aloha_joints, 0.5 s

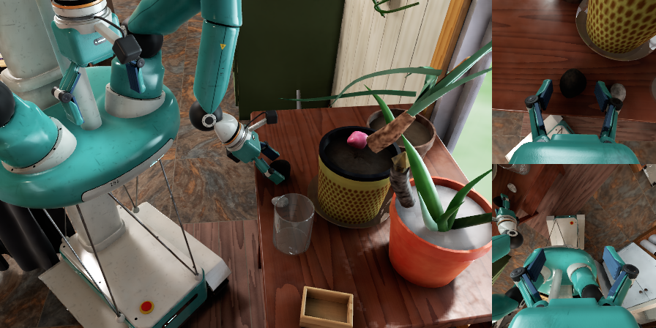R joints -28 15 87 -18 88 30, 418 -117 375, 0 0 -100, 0 -100 0, 96. L joints -10 47 132 -113 59 163, 475 234 37, 47 50 -73, 72 -69 -1, 73. Torso joints 499. Camera 910 -362 711, -50 55 -67, 75 66 -2
[-0.172, 0.827, 2.304, -1.978, 1.027, 2.844, 0.76, -0.492, 0.255, 1.521, -0.307, 1.538, 0.528, 1.00, 0.499]

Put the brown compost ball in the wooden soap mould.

[-0.173, 0.825, 2.306, -1.976, 1.027, 2.843, 0.42, -0.492, 0.255, 1.521, -0.307, 1.538, 0.528, 1.00, 0.499]
